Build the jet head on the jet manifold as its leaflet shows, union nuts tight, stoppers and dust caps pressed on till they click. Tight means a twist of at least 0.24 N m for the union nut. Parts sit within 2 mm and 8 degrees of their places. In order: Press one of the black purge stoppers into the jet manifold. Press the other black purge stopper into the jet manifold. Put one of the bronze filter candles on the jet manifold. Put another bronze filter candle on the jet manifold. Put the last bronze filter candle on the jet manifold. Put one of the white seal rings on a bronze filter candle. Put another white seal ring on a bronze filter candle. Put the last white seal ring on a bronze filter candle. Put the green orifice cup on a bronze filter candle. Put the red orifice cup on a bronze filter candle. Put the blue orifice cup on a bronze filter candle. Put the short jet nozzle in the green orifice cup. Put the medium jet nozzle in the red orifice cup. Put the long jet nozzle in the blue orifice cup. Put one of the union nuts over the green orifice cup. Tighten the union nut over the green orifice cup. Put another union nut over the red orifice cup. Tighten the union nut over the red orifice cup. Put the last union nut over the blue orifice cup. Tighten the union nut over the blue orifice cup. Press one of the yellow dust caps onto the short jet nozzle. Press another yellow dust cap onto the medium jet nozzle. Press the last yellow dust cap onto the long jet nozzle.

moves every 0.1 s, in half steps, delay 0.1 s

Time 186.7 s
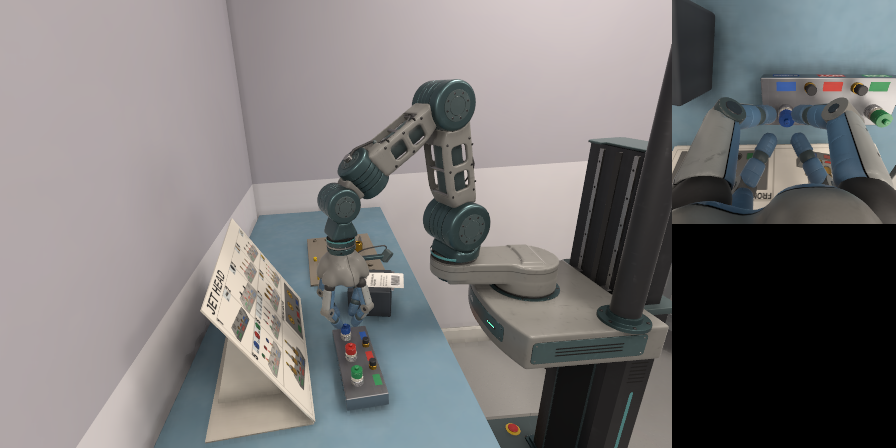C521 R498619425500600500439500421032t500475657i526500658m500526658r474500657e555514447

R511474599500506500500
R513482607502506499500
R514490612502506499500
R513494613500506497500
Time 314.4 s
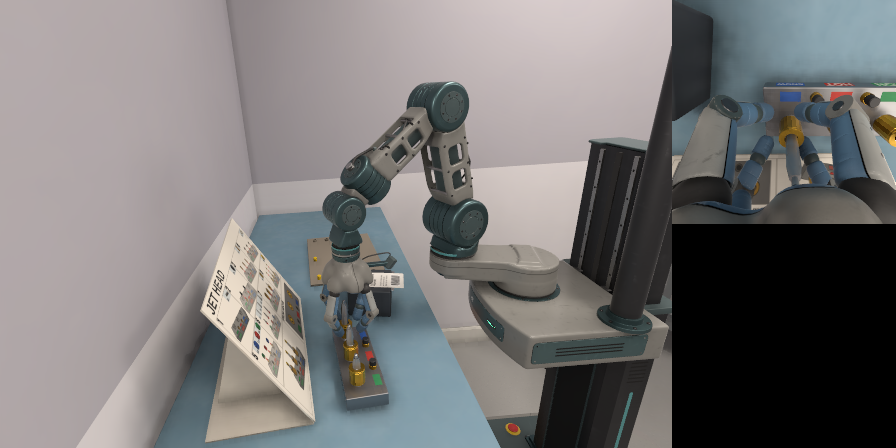C521 R499625427499600500439499421046t500470657i530500657m500535659r469500658e550515450

R490498445i495500499m500498499
R532500451i491500498
R555500490i497500499
R547500531t500506499
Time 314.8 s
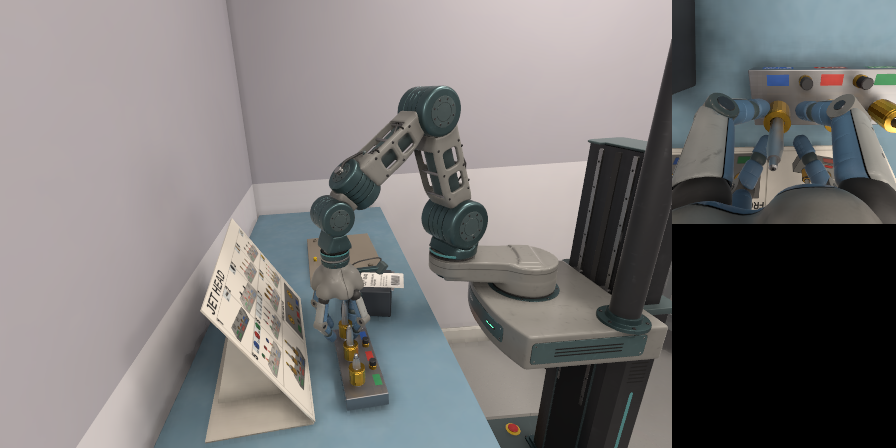C521 R497626420500600500439500421047t500464658i531500658m500530657r470500657e548516446

R508502556
R468500549t500501500r507500498
R444500508r502500499
R453500467m500493498
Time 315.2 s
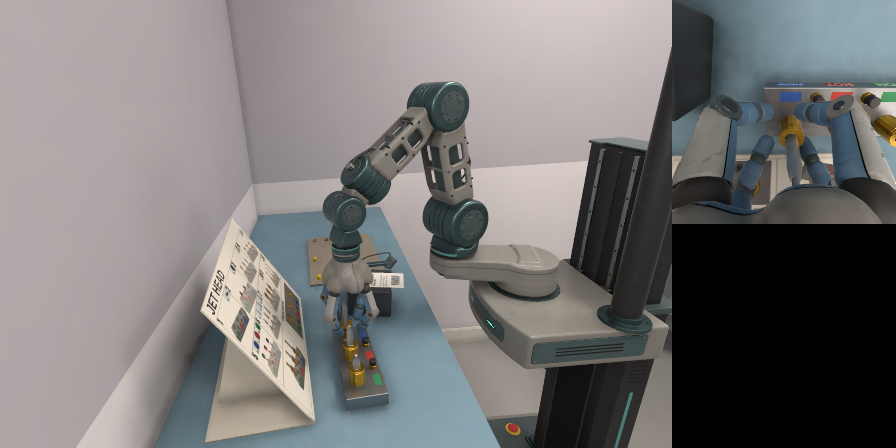C521 R499625427499600500439499420047t500470657i530500657m500536659r469500658e550515450

R492498444m500498499
R533502453i492500498m500499500
R555500490
R546498529i499500500
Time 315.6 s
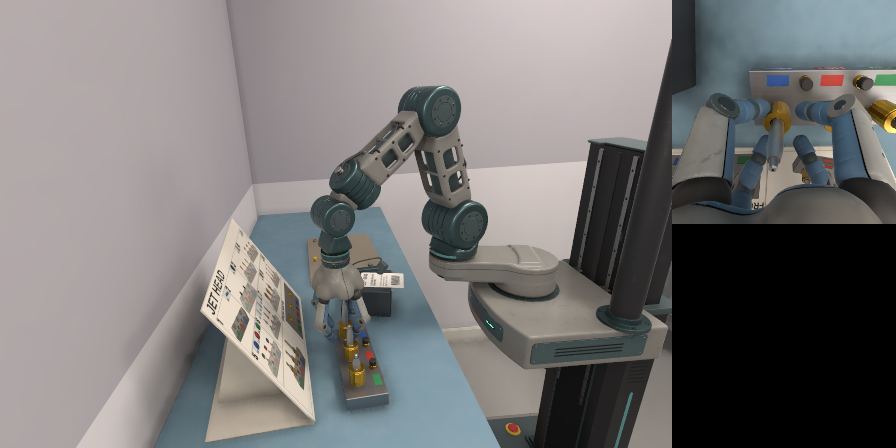C521 R497626421500600500439500421046t500465659i531500657m500530657r470500657e548516445

R507500554
R468500549r507500498
R445502510r503500500
R454502468m500494498r501500500
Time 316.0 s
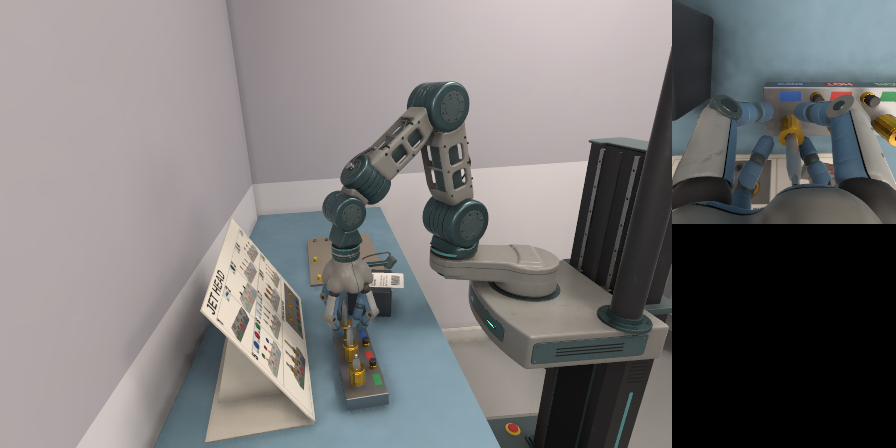C521 R499625427499600500439499420046t500470657i530500657m500535659r469500657e550515450

R490498443m500498499
R532500451i492500498
R555498490i497500499e537490516
R547500531t500506498i499500500
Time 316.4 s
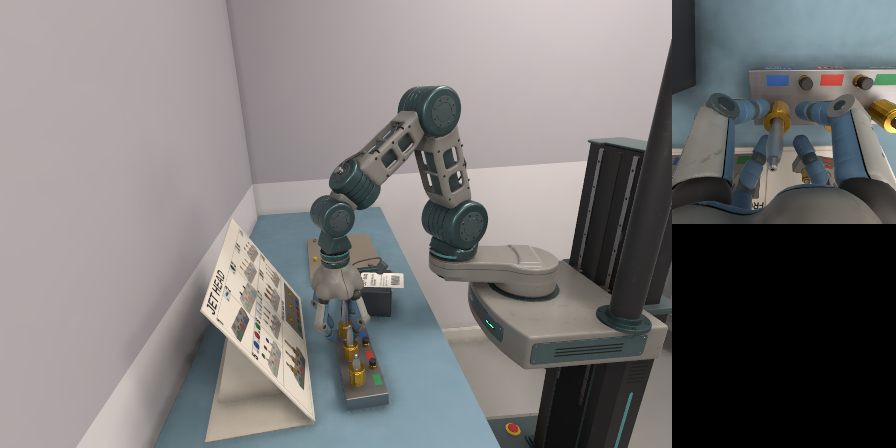C521 R497626420500600500439500421046t500464659i531500658m500530657r470500657e548516445

R508502556
R467500547r507500498
R444500508t500499500m500496499r502500499
R454502468m500494499r501500500
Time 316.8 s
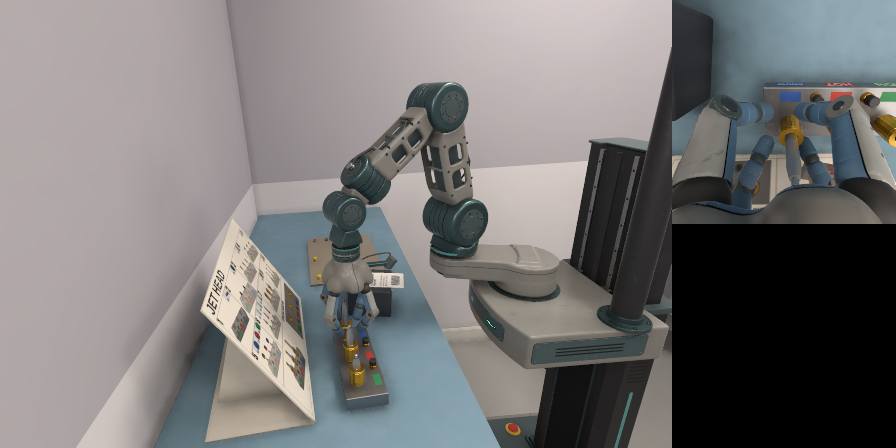C521 R499625427499600500439499420046t500470657i530500657m500535658r469500657e550515451

R492500444m500498500
R532500451i492500497
R555498490t500504500i497500499
R546498532t500507499i499500500
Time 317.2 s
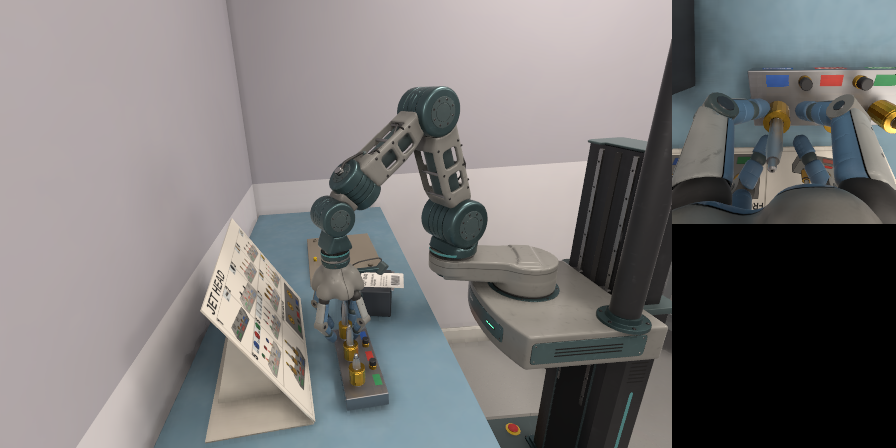C521 R497626420500600500439500421047t500464658i531500658m500530657r470500657e548516446

R508502556t500502500r503500499
R468500549r507500498
R444502508r502500499
R453502467m500494498
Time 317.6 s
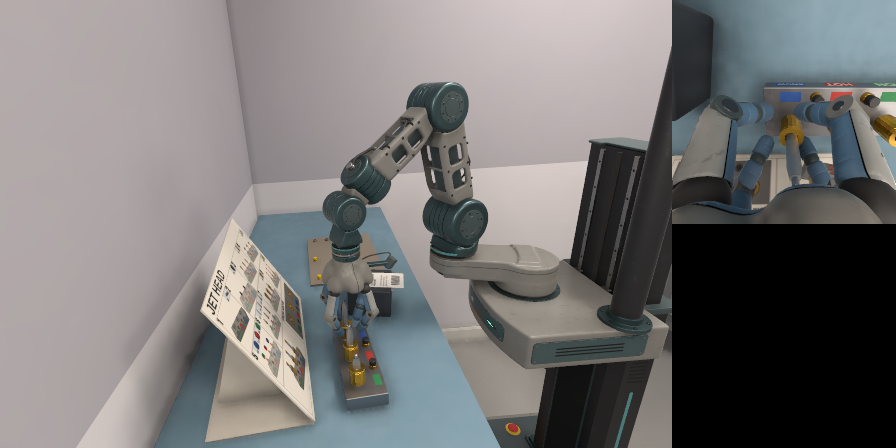C521 R499625427499600500439499420047t500470658i530500658m500536659r469500658e550515451

R492498444m500498499
R533500453i492500498
R556498492i497500499
R546498529t500506498
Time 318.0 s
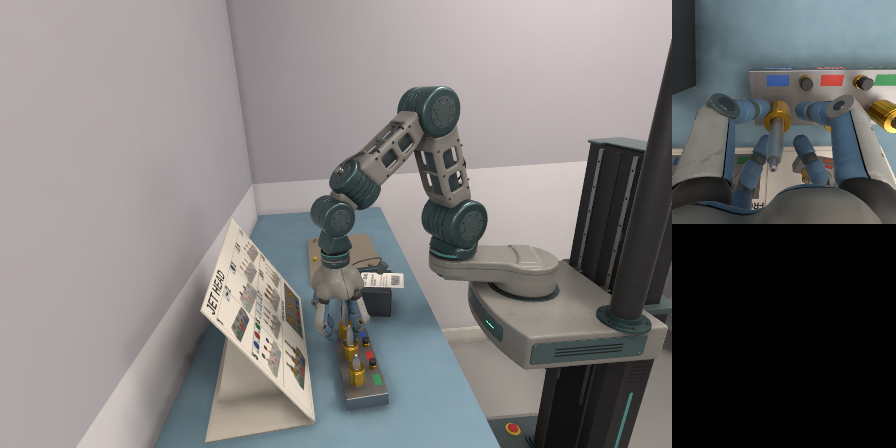C521 R497626421500600500439500421046t500465659i531500658m500530657r470500657e548516446

R507502554t500502499
R468500549r507500499
R444502508t500499500r503500500
R448502471m500494498r501500500
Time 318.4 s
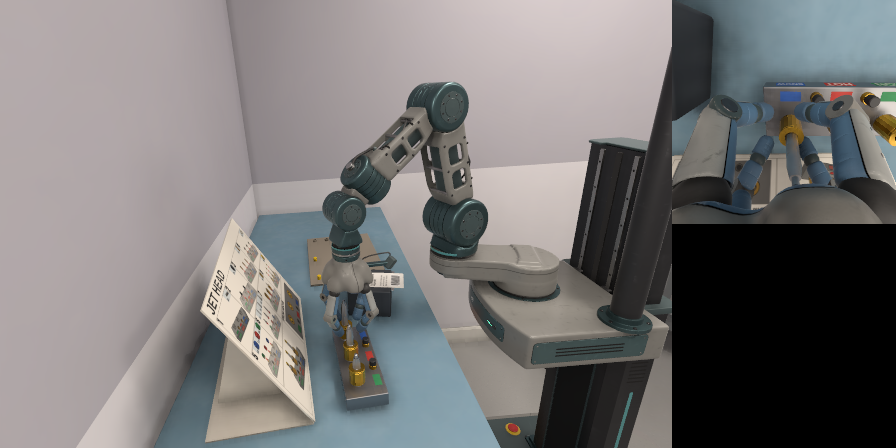C521 R499625427499600500439499420046t500470657i530500657m500536659r469500657e550515451

R464498465m500498500
R484500485i491500497
Rt500501500i494500498
Rt500502500i494500498
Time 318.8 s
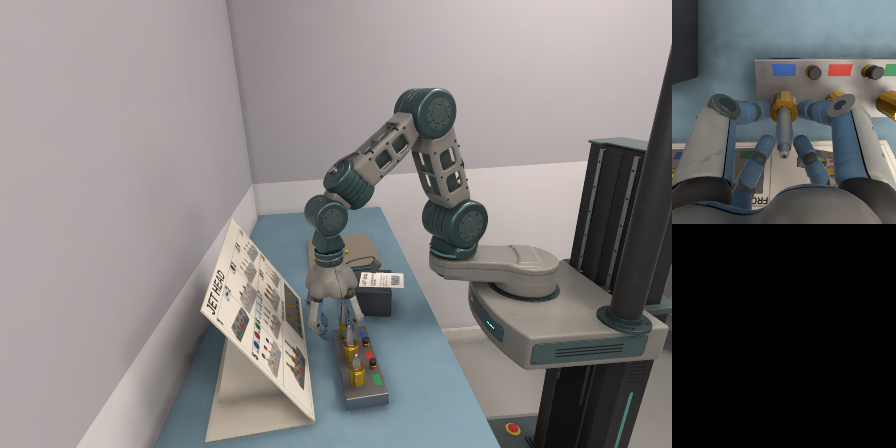C521 R492626423500600500439500421043t500468658i533500658m500530657r470500657e545517447

R499500498t500502500i493500498
R512500490
R538500470t500503500i493500498
R556500476t500504499
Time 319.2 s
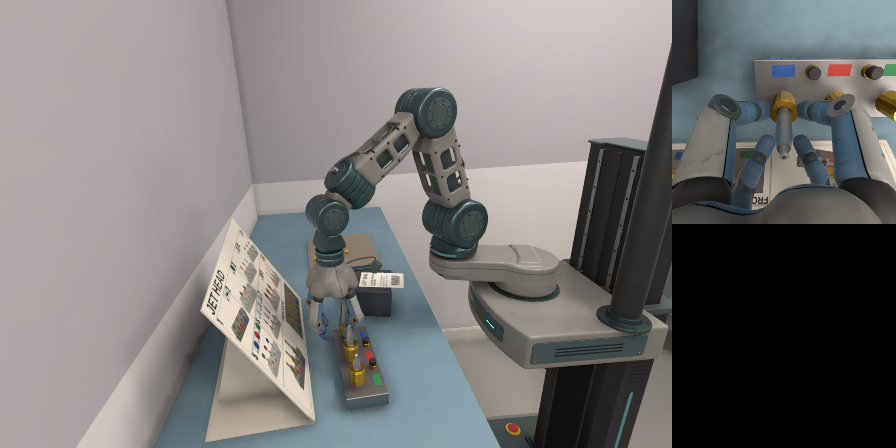C521 R493626423500600500439500421044t500468658i531500658m500530658r470500657e545517446

R559500507i499500500
R528500545t500506498i503500501
R489500557t500500499
R452500528t500498500i503500501
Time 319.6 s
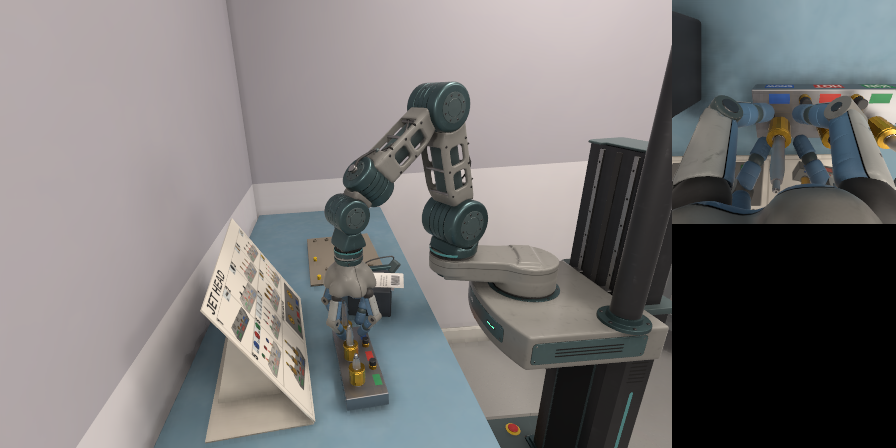C521 R502626424499600500439500421040t500471657i527500657m500531658r466500658e552515449

R444502487m500494498
R471500454
R513500444i492500498
R548500472
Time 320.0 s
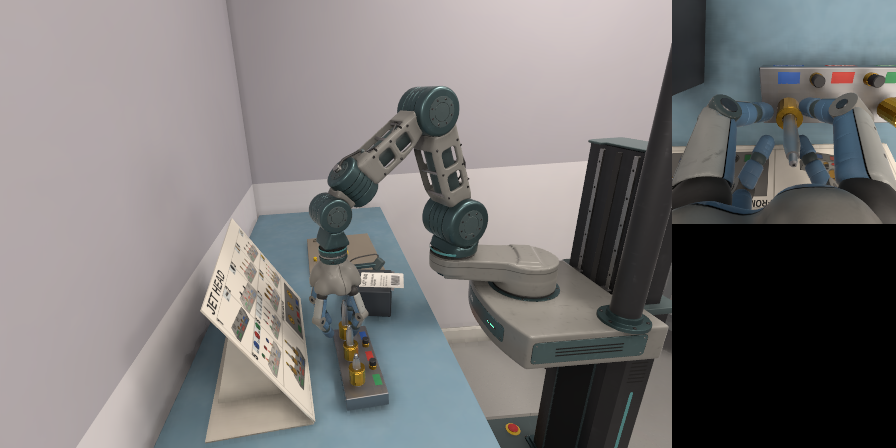C521 R494625423500600500439500421043t500469657i535500659m500531658r469500658e546517447

R556498510t500506499i498500499
R528500545t500504499
R487502559t500501500
R452500528i501500500
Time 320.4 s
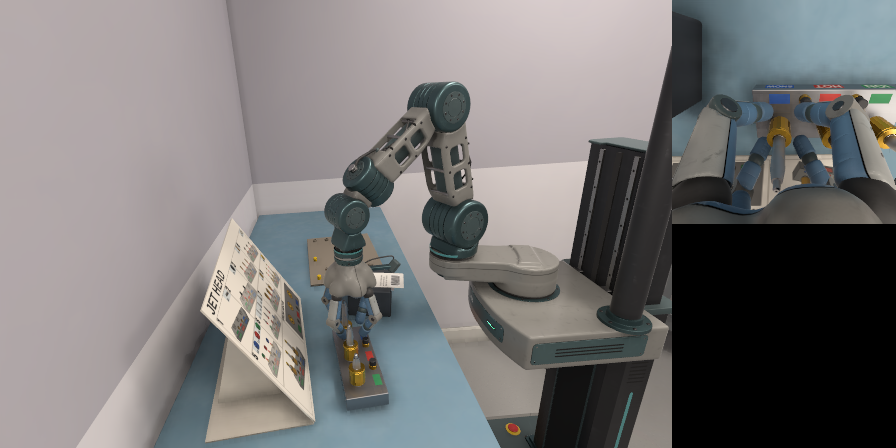C521 R502625424499600500439500421042t500470657i530500657m500531657r466500658e552515449

R446502486
R471500454m500496499
R511500443i492500498m500499500
R548500472
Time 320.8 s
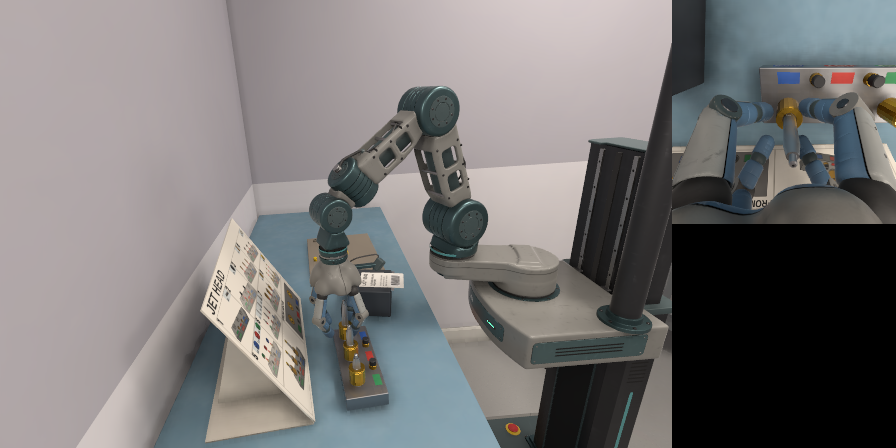C521 R494625423500600500439500421043t500469658i535500658m500531657r469500658e546516447

R557500509i498500500
R528500545t500504499
R487502559t500501500
R452500528r505500499
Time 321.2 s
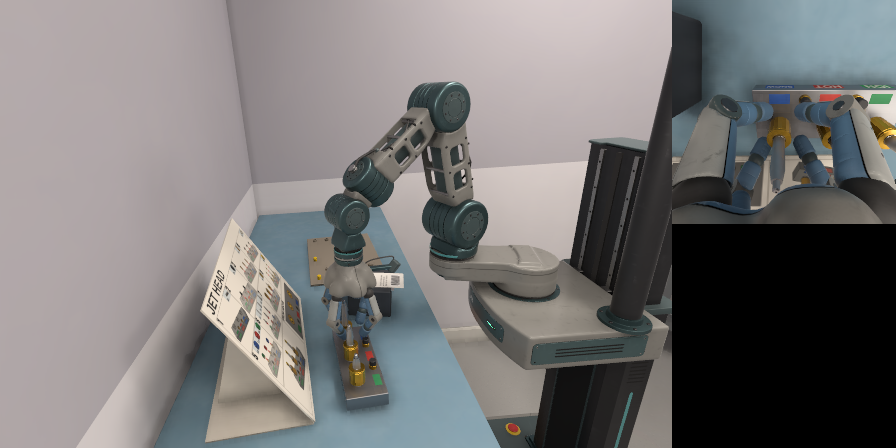C521 R502626424499600500439500421042t500469658i530500657m500531658r466500658e552515449

R446502486m500493498r501500500
R471500454
R511498443i492500498m500499500
R548500472
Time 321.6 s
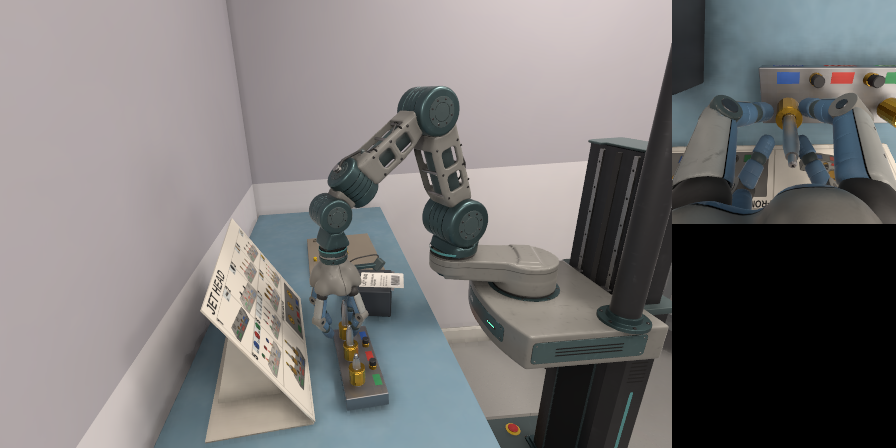C521 R494626423500600500439500421042t500469658i534500659m500530658r470500658e546517447

R557498509i499500499
R528500545t500504499
R487502559r507500498
R452500528r505500498
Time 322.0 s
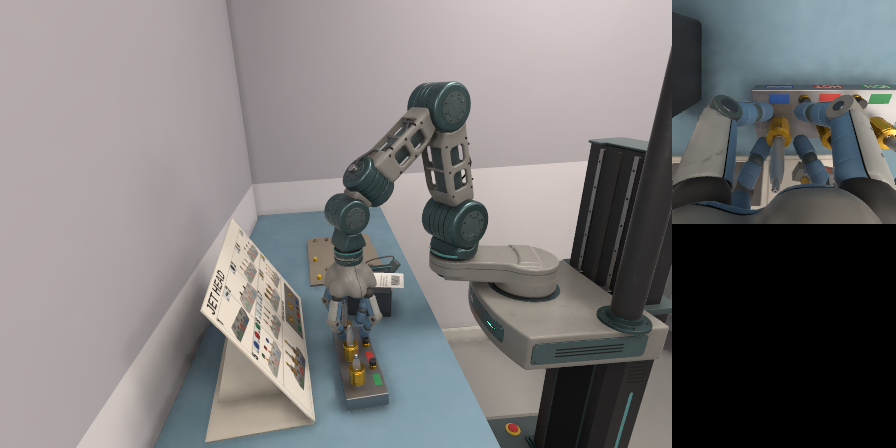C521 R502626424499600500439500421042t500470658i530500657m500531658r465500659e552515449

R444502487t500499500m500494498r502500499
R471500454i499500500
R513498444i492500498
R536500472t500501500
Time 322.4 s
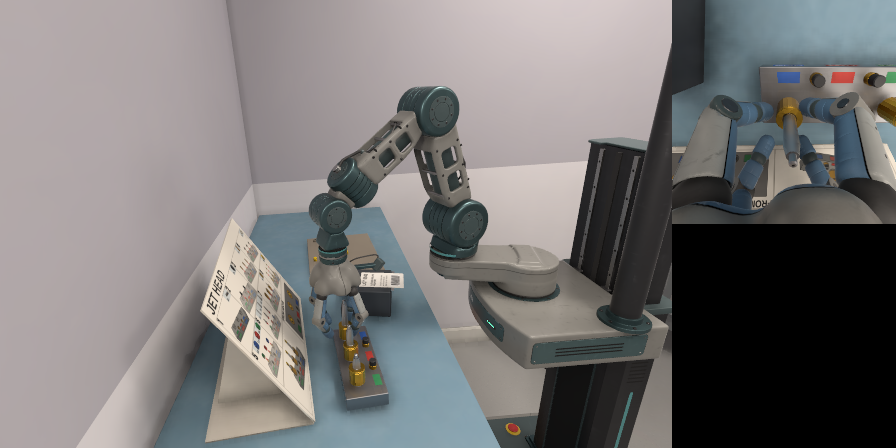C521 R494626423500600500439500421043t500469658i535500658m500531658r470500657e546517447

R524498506t500507498i498500500
R502500527500492500500t500506498
R497500524500478500500
R500500506500468500500t500501500
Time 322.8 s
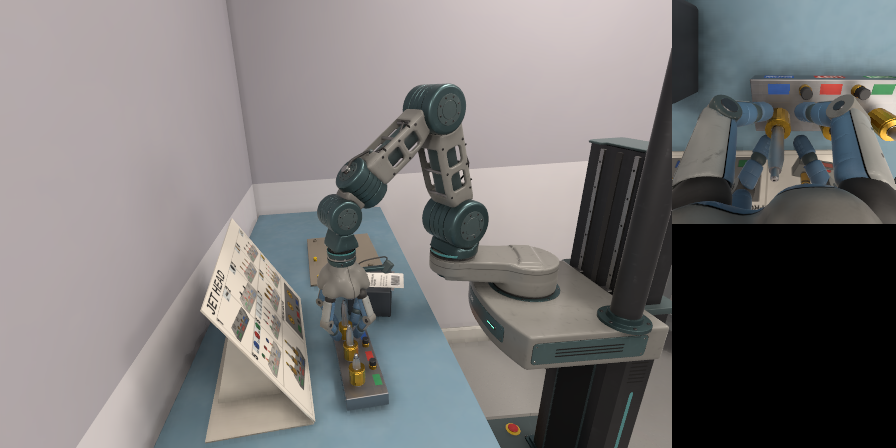C521 R498626423500600500441500419042t500470657i530500657m500531657r470500657e549515447

R502500499500464500500t500499500
R498500501500464500500
R498500501500464500500
R500500500500472500500
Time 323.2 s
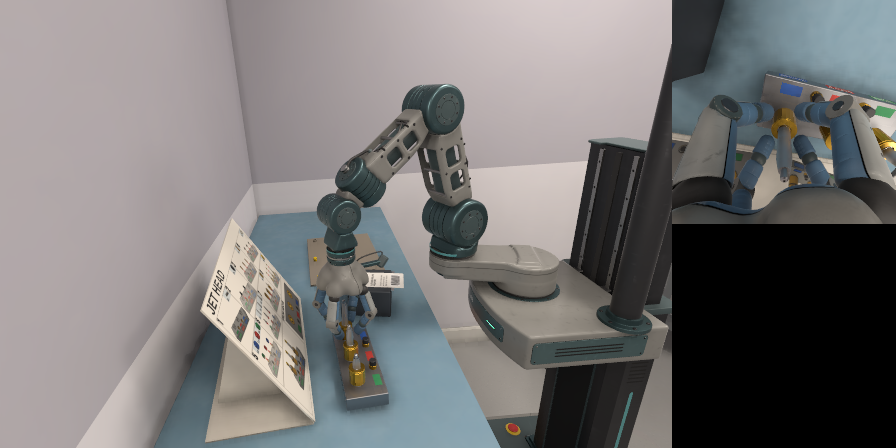C521 R498626424500600500463500407041t500470657i530500658m500531657r470500657e549516449

R500500500500486500500
hold
hold
Rt500504500i495500500m500495500r504500500
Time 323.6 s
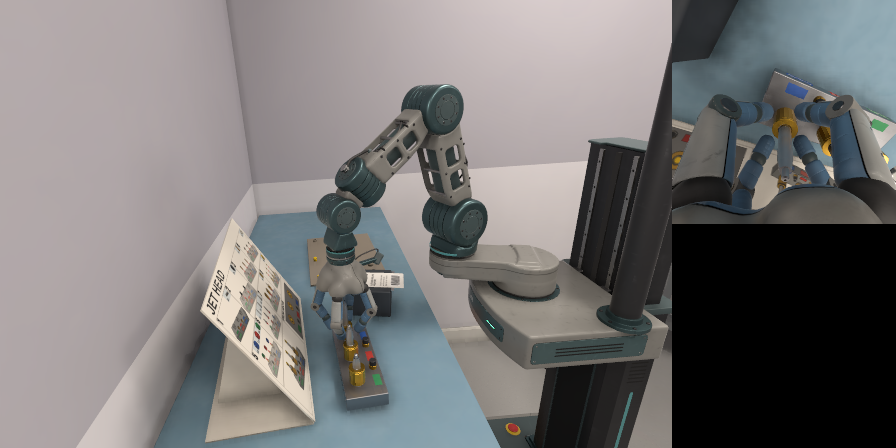C521 R498626424500600500475500403042t500470657i530500658m500531657r470500657e549516449

hold
Ri495500500m500495500r504500500
Rt500504500i495500500m500495500r504500500
Rt500504500i495500500m500495500r504500500
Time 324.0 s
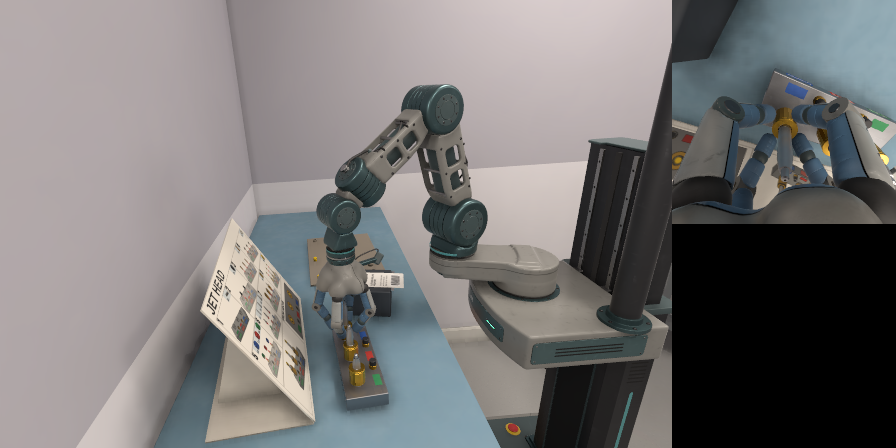C521 R498626424500600500475500403033t500473657i526500658m500526657r474500657e549516449

Rt500504500i499500500m500495500r504500500
R500500500t500504500m500499500r505500500
Rt500499500
Rm500500499r502500500
Rt500505498i489500496m500489496r507500497
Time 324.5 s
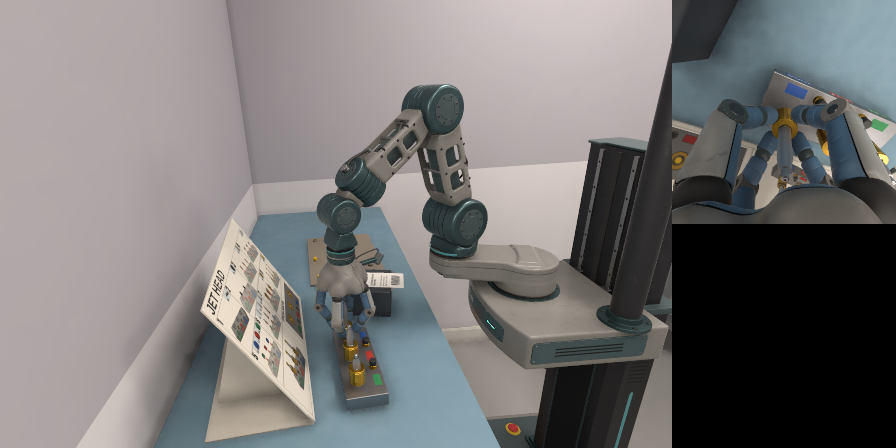C521 R498625424500600500475500403028t500476658i525500658m500524658r478500658e549516449

Rt500511495i483500492m500483492r514500492
Rt500512496i482500492m500482492r516500492
Rt500510496
Rt500510496i483500492m500483492
R500498500500506500500t500510495i482500491m500482491r516500492
R500498500500518500500t500511495
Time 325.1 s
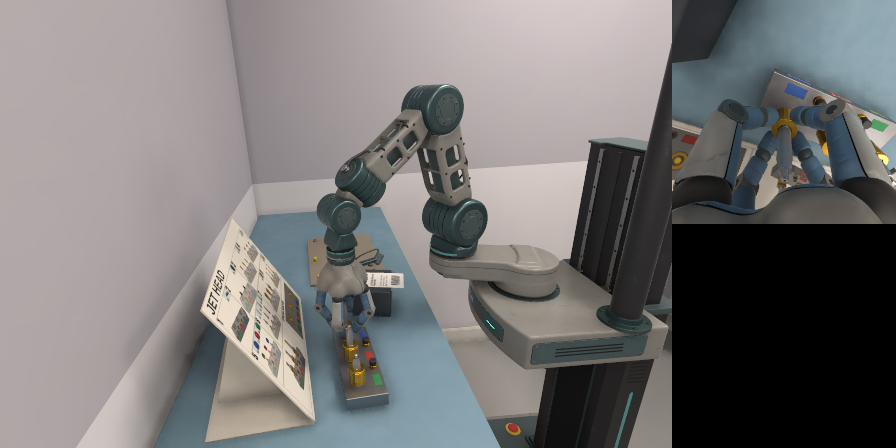C521 R498626424500600500475500403024t500478657i523500657m500522657r479500657e549516449

R500500500500528500500i480500490m500480490r517500491
R500498500500536500500t500513494i478500489m500478489r520500490e498500504
R500498500500540500500t500514493i477500488m500477488r521500489
R500498500500540500500
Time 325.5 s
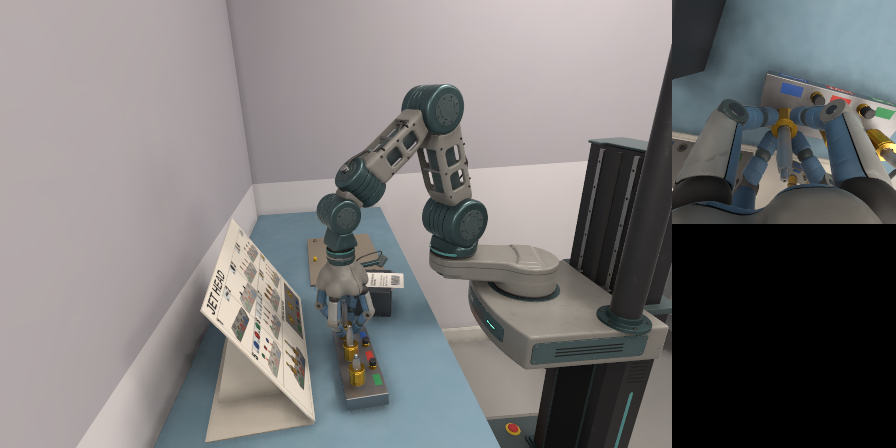C521 R498626424500600500458500409024t500478657i523500657m500521657r479500657e549516449

R500498500500540500500
R500498500500540500500
R500498500500540500500
R500498500500540500500
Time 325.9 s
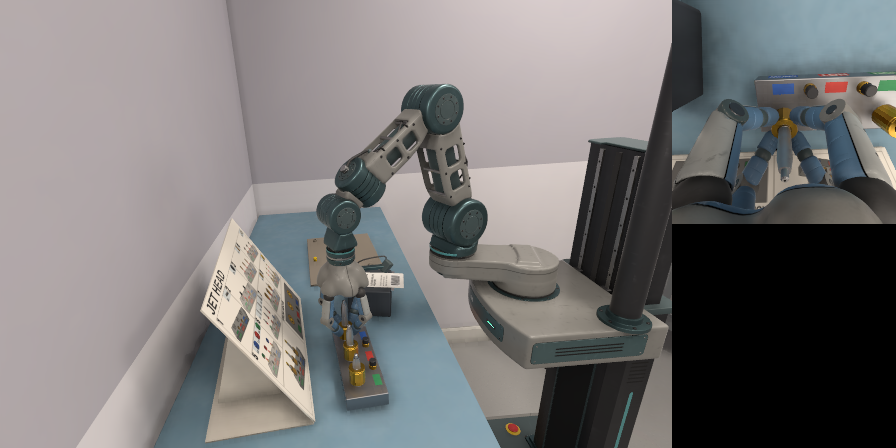C521 R498626424500600500434500425024t500478657i523500657m500521657r480500657e549516449

R500498500500536500500
R500498500500532500500
R500498500500528500500
R499498498500524500500
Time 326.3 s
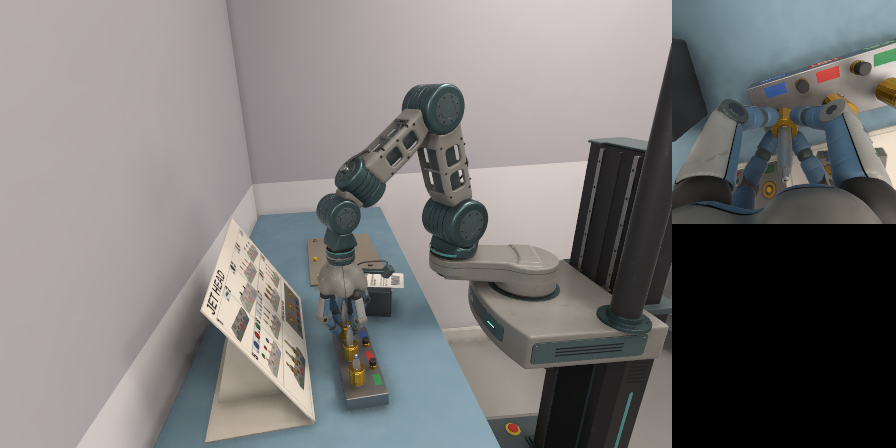C521 R498626424500600500417500444024t500478657i523500657m500521657r479500657e549515448

R499498498500516500500
hold
hold
Rt500511495i482500491m500482491r516500492
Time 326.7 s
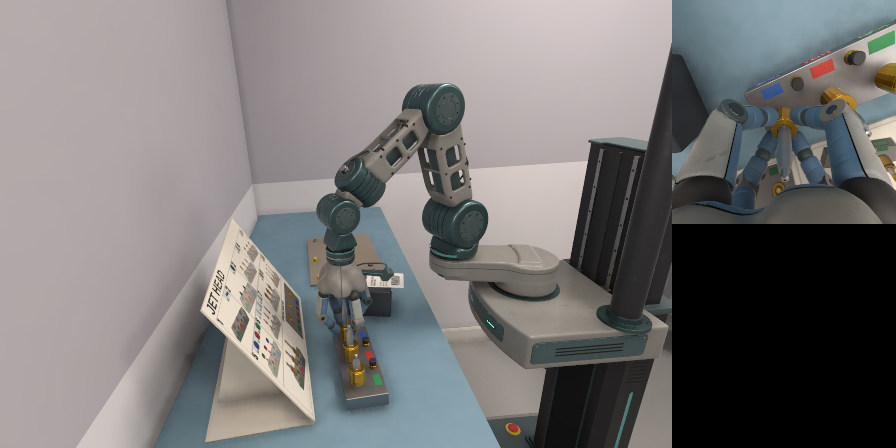C521 R498626424500600500412500452024t500478657i523500657m500521657r479500657e549515447

Rt500504499i494500498m500494498r505500498
Rt500499500i501500500m500501500r499500500
Rt500497500i503500500m500503500r497500500
Rt500495500i505500500m500505500r495500500
Rt500493500i506500500m500509500r492500500
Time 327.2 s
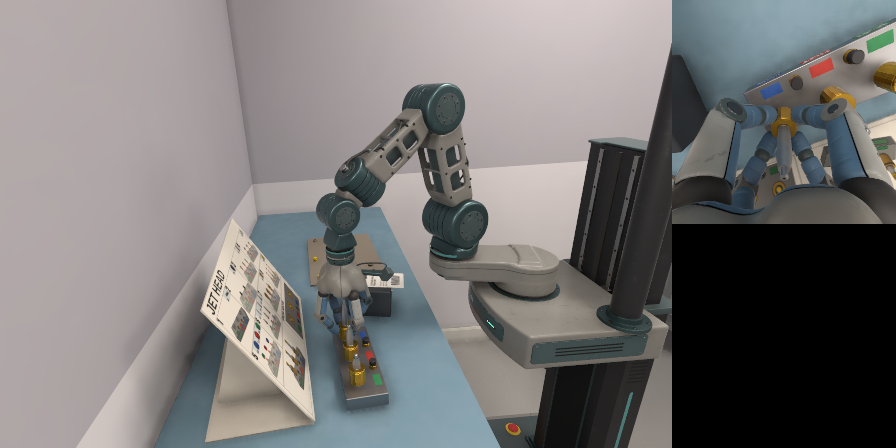C521 R498625424500600500412500453030t500475657i526500658m500523658r477500657e549515447

R501500502500502500500t500494500i505500500m500507500
Rt500498500i502500500m500504500
hold
hold
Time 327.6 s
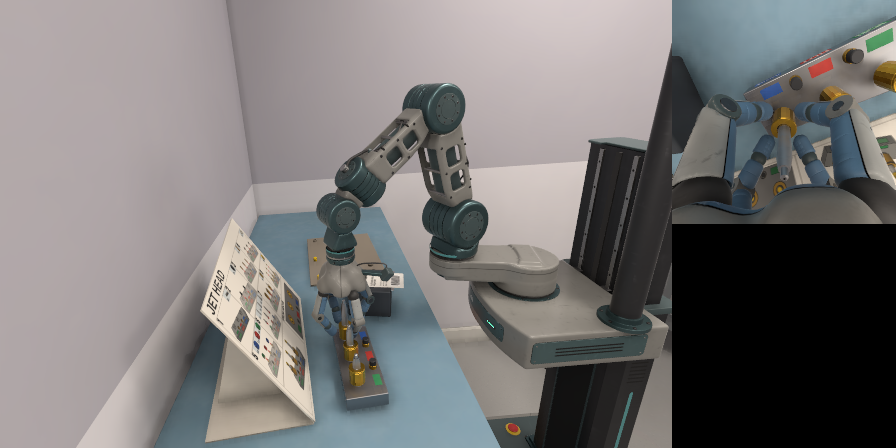C521 R498625424500600500411500454042t500470657i530500658m500530658r470500657e549515447

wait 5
R503488500
R503472500
R500452500
R497436500
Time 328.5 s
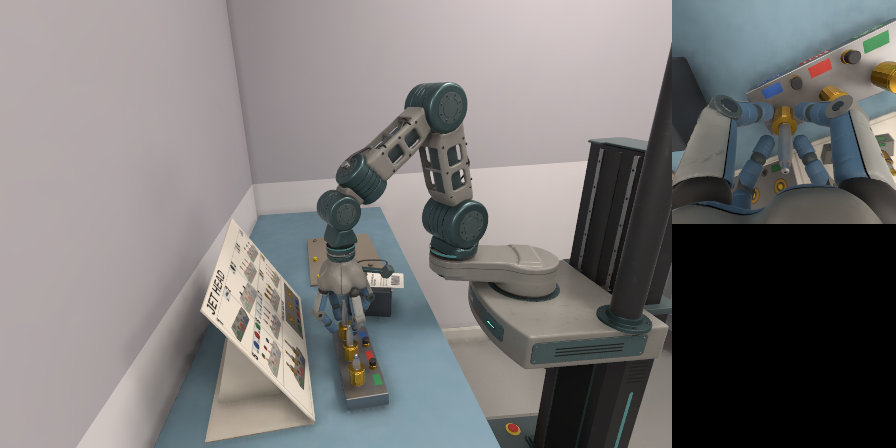C521 R498623424500600500411500454042t500470657i530500658m500530658r469500657e551515448

R500430500
R500434503
R497446515500498500500
R493460532500496500500
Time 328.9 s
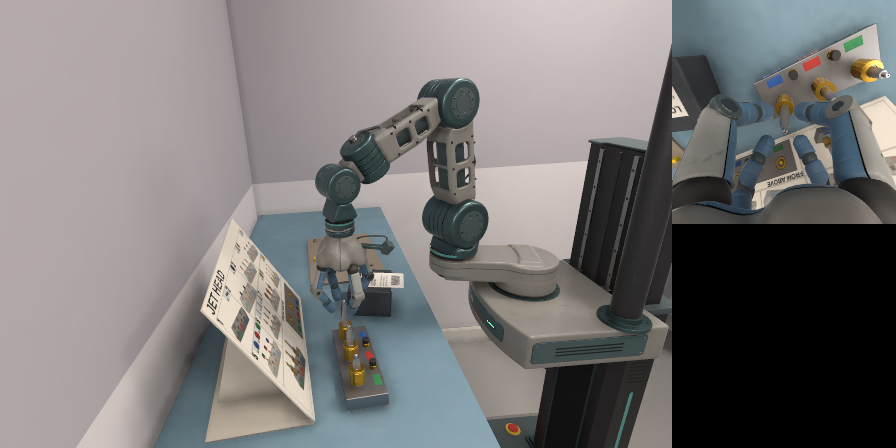C521 R498609424499600500411499454042t500470657i530500658m500530658r469500657e558513451

R487472561500494500500
R482480587502492499500
R478486603502490499500
R477490609500488500500
